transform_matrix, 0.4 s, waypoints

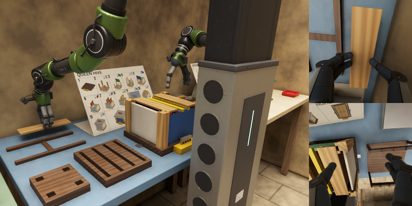R 294 -186 214, -1 1 -100, 2 -100 -1, 118, tips 0 -68 146, 12 67 147, -12 67 147. L 563 360 56, -2 0 -100, 100 3 -2, 39, tips 0 29 145, 12 -26 146, -12 -26 146. Base. Camera -465 643 455, 71 -64 -29, -66 -75 3
right matrix: 1.000 0.024 -0.009 0.294 0.024 -1.000 0.014 -0.186 -0.009 -0.014 -1.000 0.214; gripper: 0.118; thumb: 0.000 -0.068 0.146; index: 0.012 0.067 0.147; middle: -0.012 0.067 0.147
left matrix: -0.030 0.999 -0.022 0.563 1.000 0.030 0.002 0.360 0.003 -0.021 -1.000 0.056; gripper: 0.039; thumb: 0.000 0.029 0.145; index: 0.012 -0.026 0.146; middle: -0.012 -0.026 0.146
base: 0.000 0.000 0.000

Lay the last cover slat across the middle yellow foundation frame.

right matrix: 1.000 0.024 -0.009 0.293 0.024 -1.000 0.013 -0.186 -0.008 -0.014 -1.000 0.214; gripper: 0.117
left matrix: 0.335 0.941 -0.052 0.460 0.942 -0.335 0.018 0.331 -0.001 -0.055 -0.998 0.143; gripper: 0.024; thumb: 0.000 0.021 0.143; index: 0.012 -0.018 0.144; middle: -0.012 -0.018 0.145
